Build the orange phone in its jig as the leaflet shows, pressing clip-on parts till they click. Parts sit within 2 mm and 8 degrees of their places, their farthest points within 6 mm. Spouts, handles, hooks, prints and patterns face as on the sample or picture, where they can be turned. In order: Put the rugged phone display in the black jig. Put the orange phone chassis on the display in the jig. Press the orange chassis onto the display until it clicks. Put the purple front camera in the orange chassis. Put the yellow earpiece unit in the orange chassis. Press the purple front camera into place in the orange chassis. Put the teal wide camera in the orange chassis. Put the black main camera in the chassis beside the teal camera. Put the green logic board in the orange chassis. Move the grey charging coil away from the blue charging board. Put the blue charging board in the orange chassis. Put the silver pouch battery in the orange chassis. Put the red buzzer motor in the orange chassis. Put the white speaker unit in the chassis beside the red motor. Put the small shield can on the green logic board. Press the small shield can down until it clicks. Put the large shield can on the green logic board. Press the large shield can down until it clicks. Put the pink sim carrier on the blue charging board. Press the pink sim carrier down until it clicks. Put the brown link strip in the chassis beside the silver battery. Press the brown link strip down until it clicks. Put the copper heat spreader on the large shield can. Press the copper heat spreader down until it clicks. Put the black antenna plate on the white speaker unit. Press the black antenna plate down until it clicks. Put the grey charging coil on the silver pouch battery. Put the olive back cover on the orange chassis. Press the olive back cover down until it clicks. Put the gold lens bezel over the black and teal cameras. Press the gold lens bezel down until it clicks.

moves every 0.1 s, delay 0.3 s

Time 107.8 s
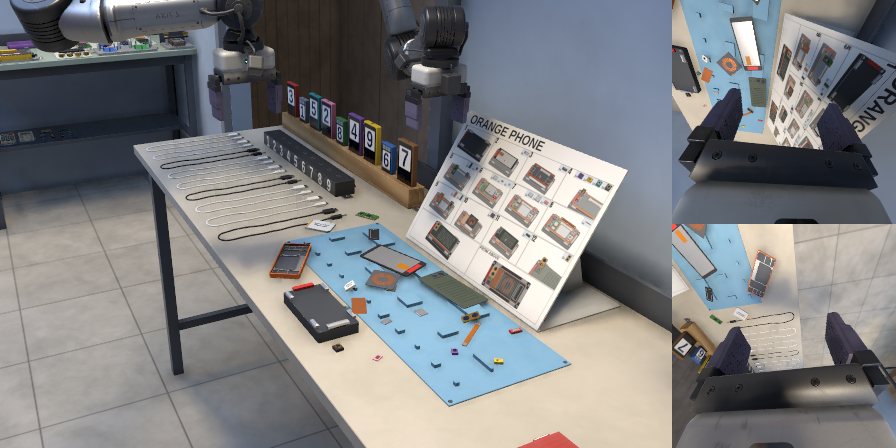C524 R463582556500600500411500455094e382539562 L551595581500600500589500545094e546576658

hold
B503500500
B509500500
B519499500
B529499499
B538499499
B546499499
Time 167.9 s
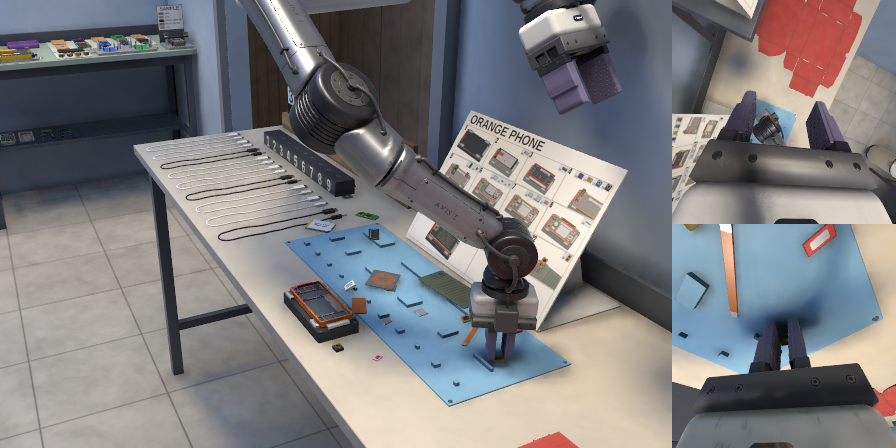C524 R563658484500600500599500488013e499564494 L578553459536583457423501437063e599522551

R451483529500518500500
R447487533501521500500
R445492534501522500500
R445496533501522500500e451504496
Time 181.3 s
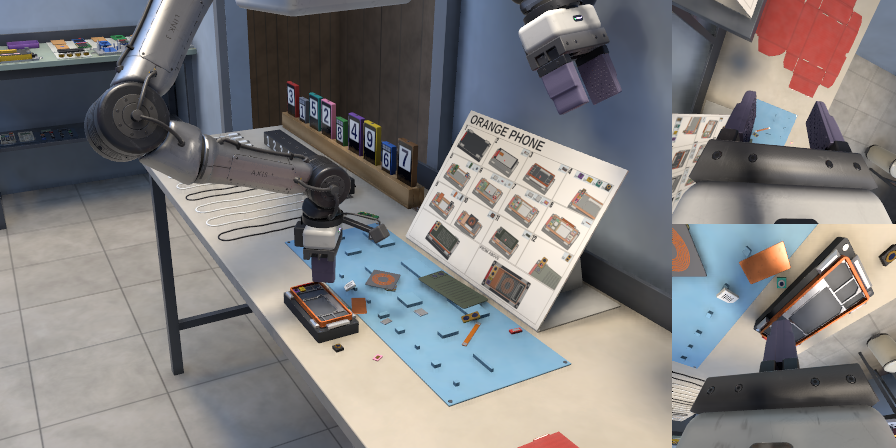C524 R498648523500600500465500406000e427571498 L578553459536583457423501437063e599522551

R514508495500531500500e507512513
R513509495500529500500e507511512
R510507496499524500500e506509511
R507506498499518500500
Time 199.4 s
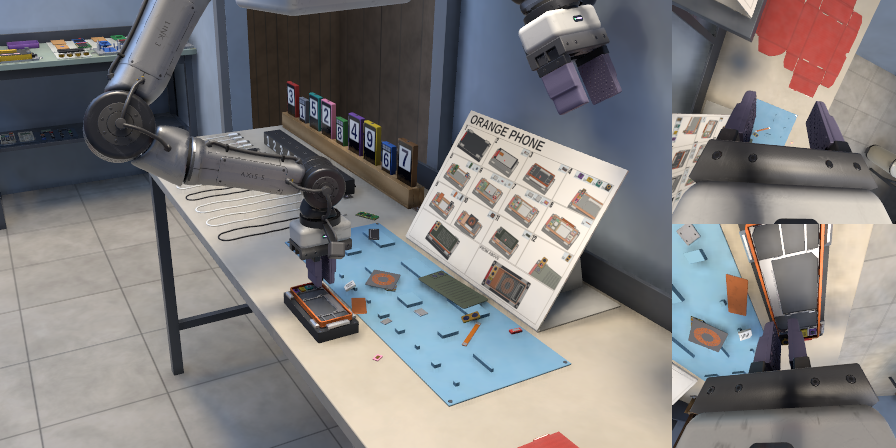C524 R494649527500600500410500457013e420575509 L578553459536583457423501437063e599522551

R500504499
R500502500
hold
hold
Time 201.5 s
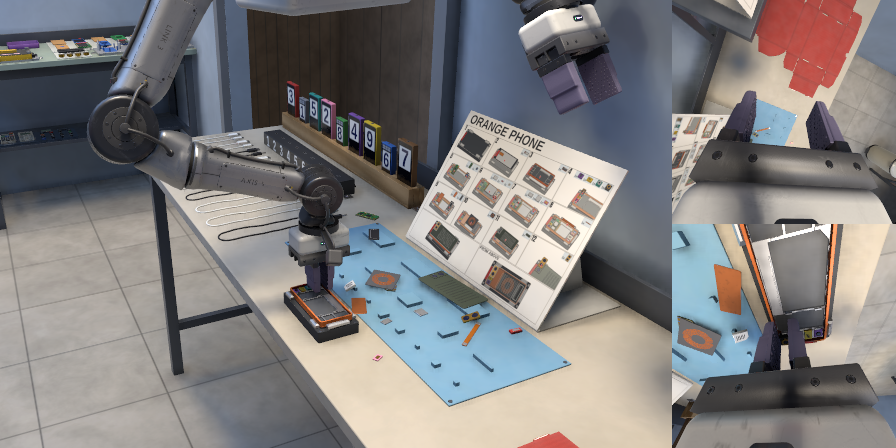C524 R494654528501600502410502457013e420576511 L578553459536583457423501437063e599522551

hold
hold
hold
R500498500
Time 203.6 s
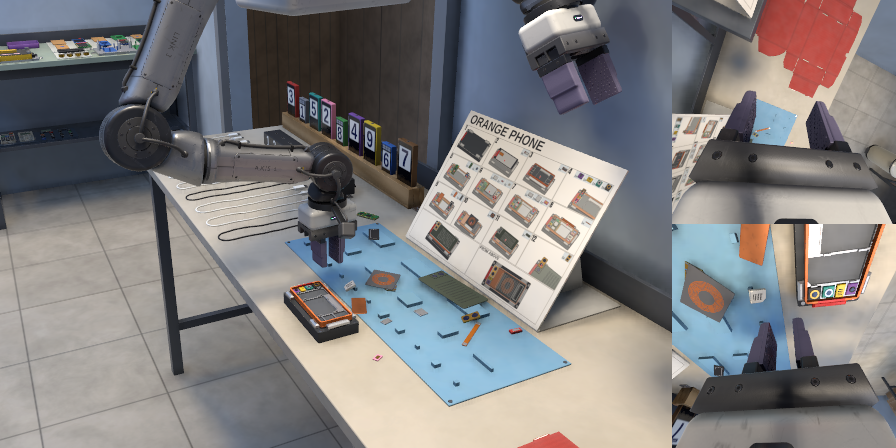C524 R500648549500600500415500448032e427584521 L578554459536583457423501437063e599522551

R515500562500491500500e527516538
R516501561500491500500e528514539
R515502562500491500500e528511541
R515506562500491500500e529508542
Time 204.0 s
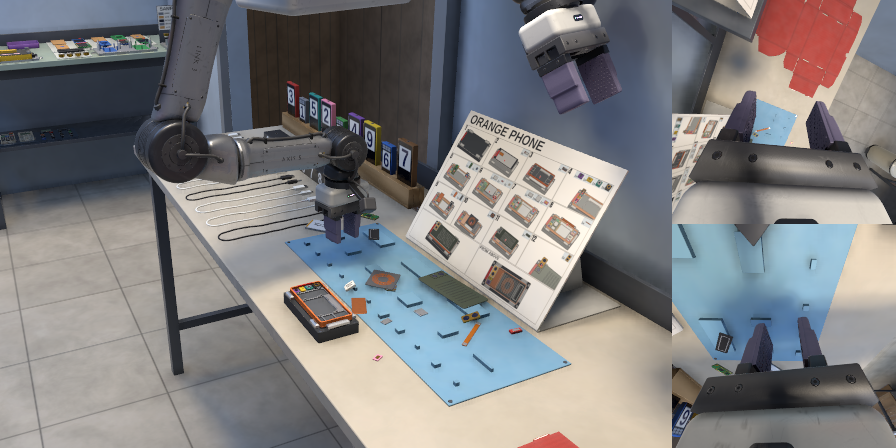C524 R508648578500600500423500436034e439592536 L578553459536583457423501437063e599522551

R515511561500491500500e530505543
R515513560501491500500e530502543
R514513556501492500500e529499541
R512511545500493500500e525497534
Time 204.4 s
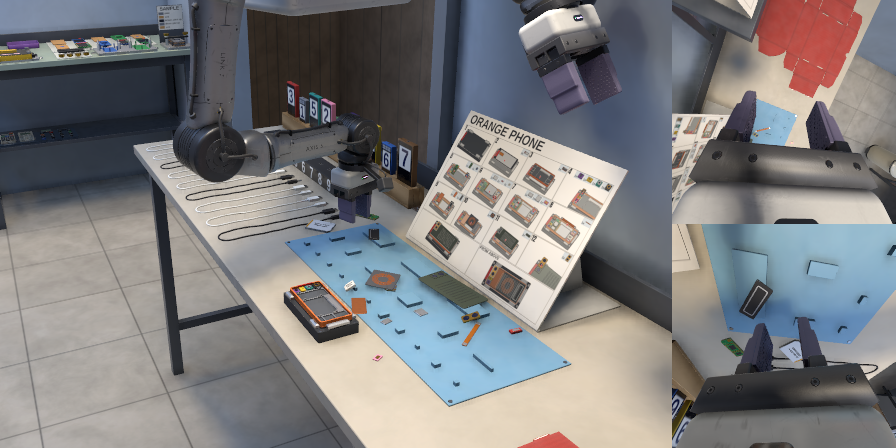C524 R515651604500600499433499426034e452596554 L578553459536583457423501437063e599522551

R508508534500495500500e519496526
R504505521501497500500
R502502509
R501501502
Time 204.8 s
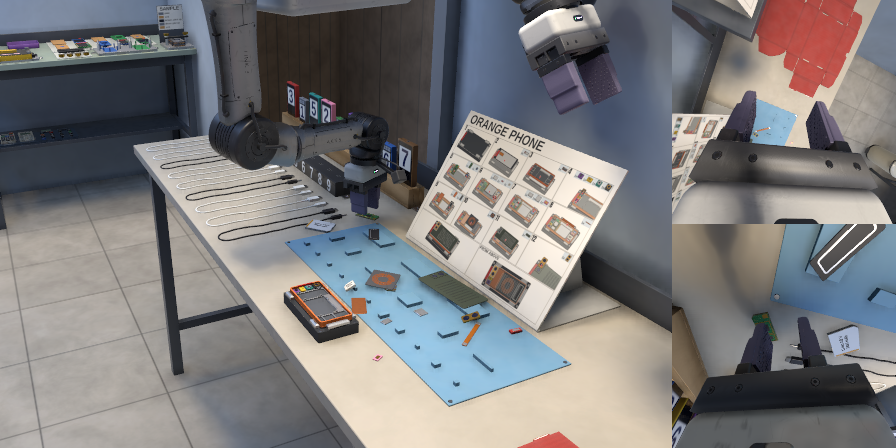C524 R521656623500600499440499420034e463595569 L578553459536583457423501437063e599522551

hold
hold
hold
hold
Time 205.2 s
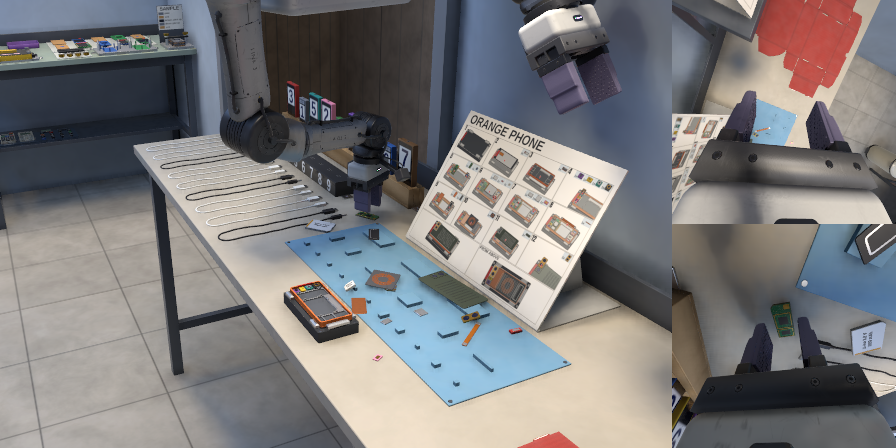C524 R522657627500600500441500419034e465594570 L578553459536583457423501437063e599522551

hold
hold
R500500499
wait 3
R500502500
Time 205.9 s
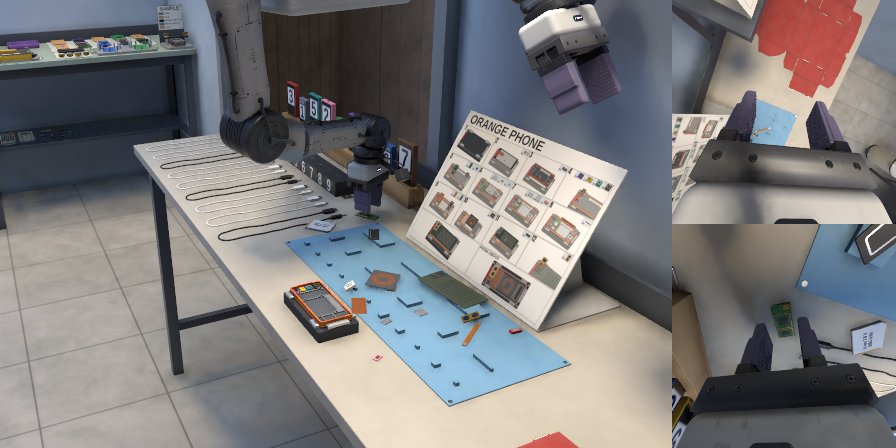C524 R522657626500600500441500419034e464594570 L578553459536583457423501437063e599522551

R500505500
R500508500
R500509500
R500509500
R500507500
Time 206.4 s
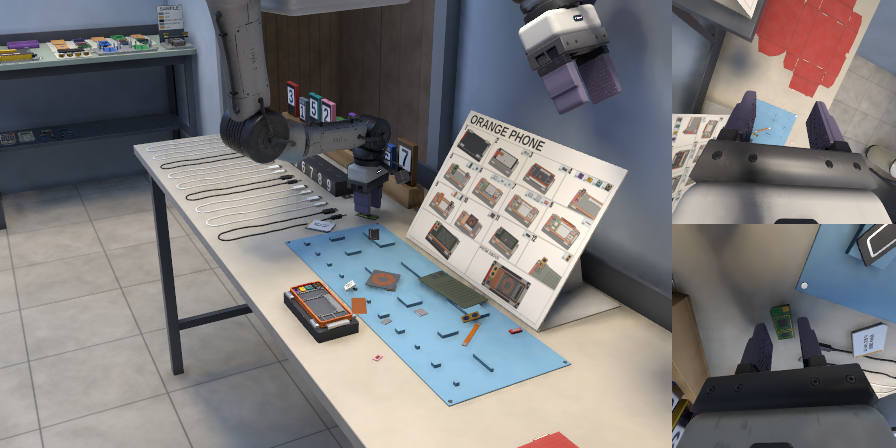C524 R522658626500600500441500419034e465594570 L578553459536583457423501437063e599522551

R500505500
R500503500
hold
hold
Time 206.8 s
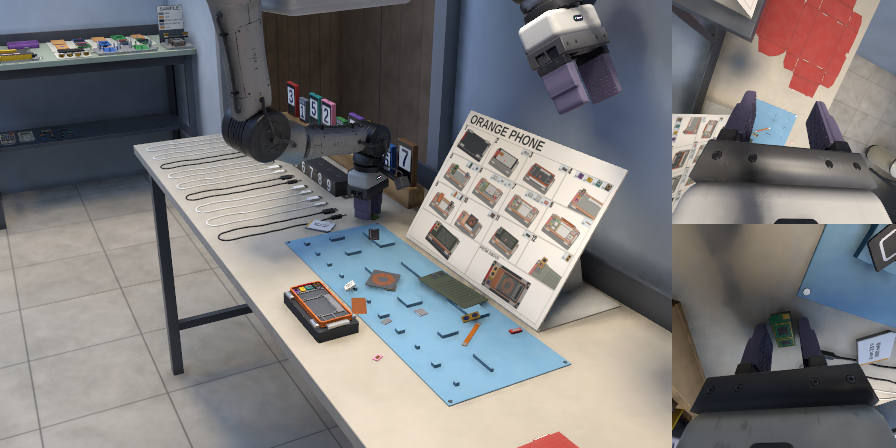C524 R522662626500600500441500419034e465594571 L578553459536583457423501437063e599522551

R500500500500500500486
hold
hold
hold
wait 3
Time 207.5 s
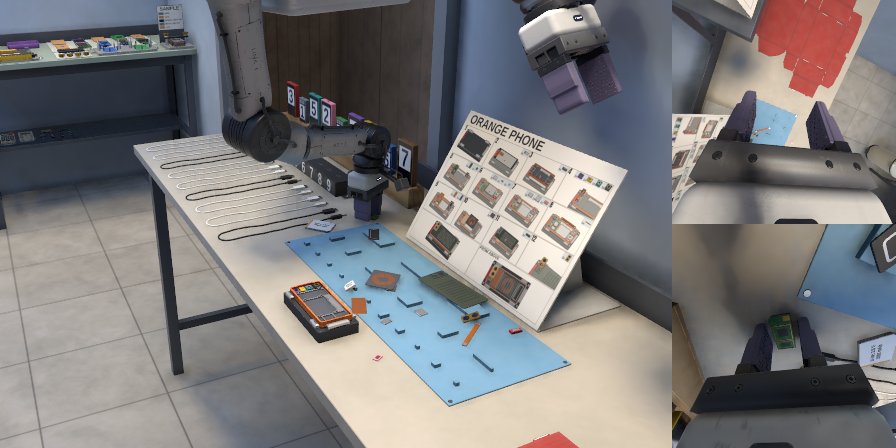C524 R522662626500600500441500419030e465594571 L578553459536583457423501437063e599522551

hold
R500498500
R500494500
R500488500
R500483499
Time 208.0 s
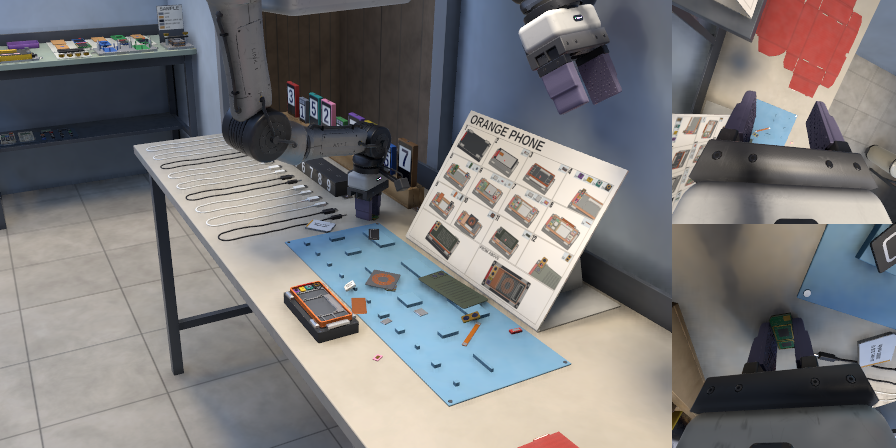C524 R522661626500600500441500419023e465594571 L578553459536583457423501437063e599522551

R499480495500499500500
R496480488500496500500
R492482472500491500500e491504469
R488485455499487500500e488505453
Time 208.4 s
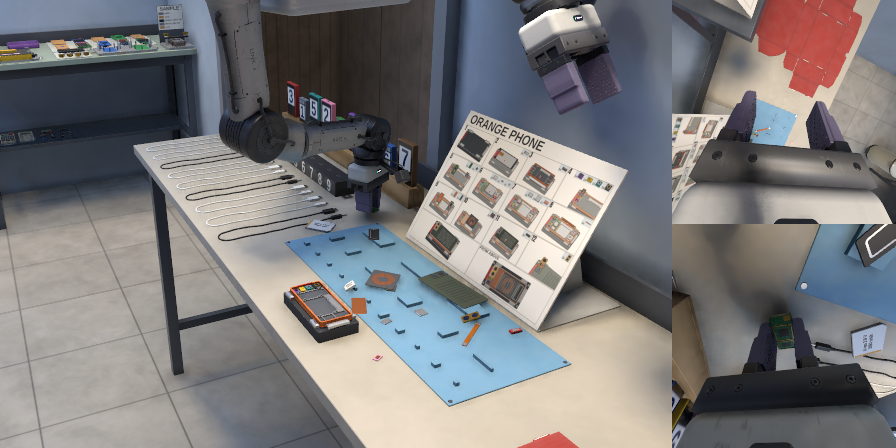C524 R521655626500600500442500419023e463594570 L578553459536583457423501437063e599522551

R485491441499483500500e485503442
R483496437500481500500e483498437
R482499435500481500500e483493435
R483500434500481500500e484488436
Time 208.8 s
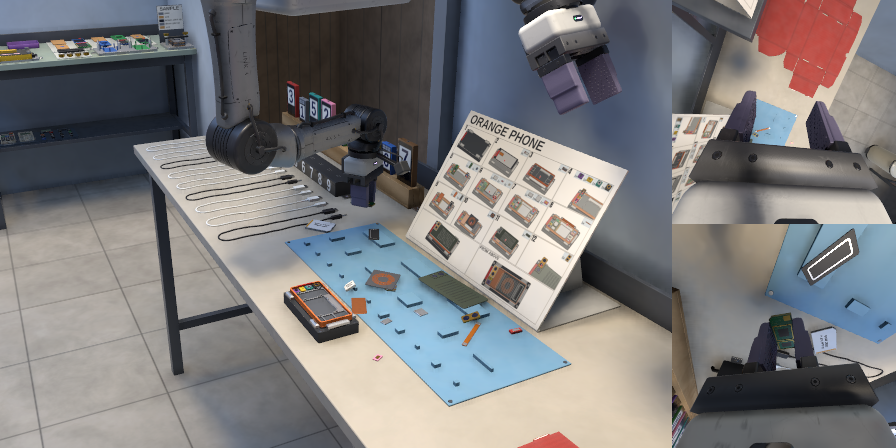C524 R515648606500600500460500408023e458596552 L578553459536583457423501437063e599522551

R483501435500481500500e484483437
R483500435500481500500
R483500436500481501500
R482500436499480501500
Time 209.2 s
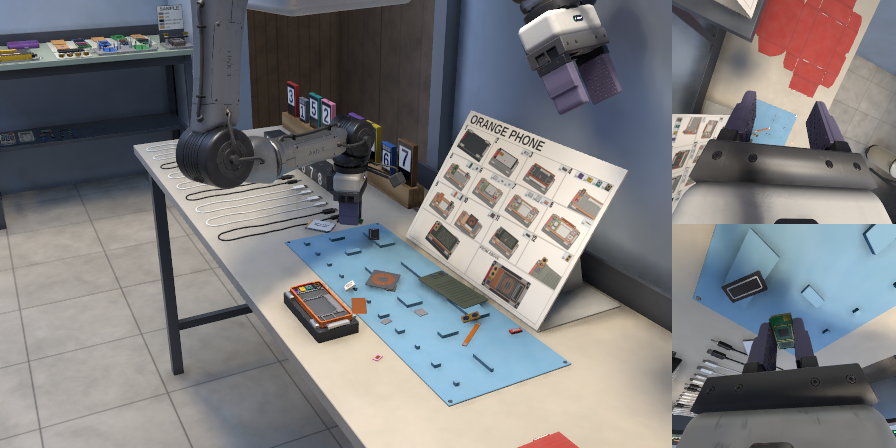C524 R507648578500600500488500401023e450591525 L578553459536583457423501437063e599522551

R482501436499480500500
R483501436500481500500e483463452
R484501438500482500500e485463457
R485501441500483500500
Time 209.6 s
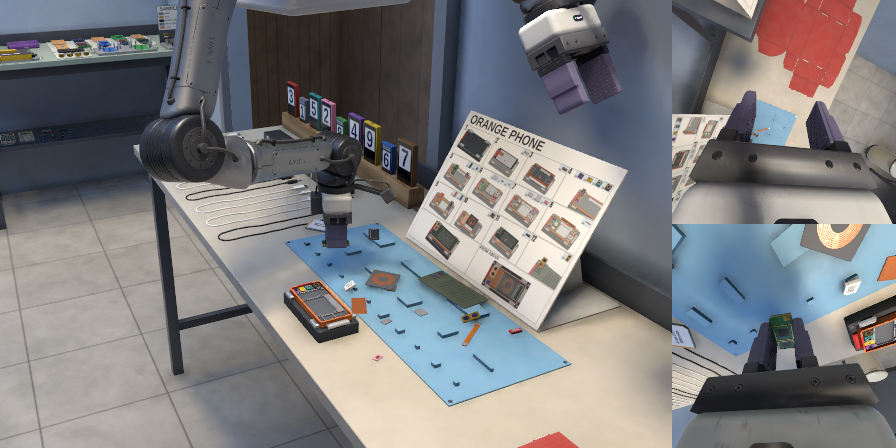C524 R499648551500600500517500401023e441579503 L578553459536583457423501437063e599522551

R487503453500486500500
R490505465500490500500
R495507479500494500500
R497507489500497500500
